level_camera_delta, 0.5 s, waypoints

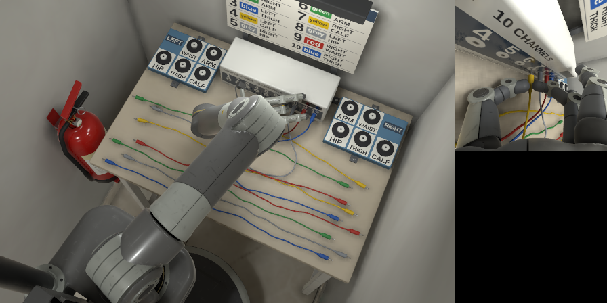R 125 1423 689, 80 49 36, 59 -76 -28, 4, tips 0 -15 158, 30 93 176, 0 12 161, -30 94 177. Base. Camera 1470, -3 93 36, 100 3 0

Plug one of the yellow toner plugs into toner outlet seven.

R502499504500500500496t500507496i500500500m500488493r500500500 B500500500
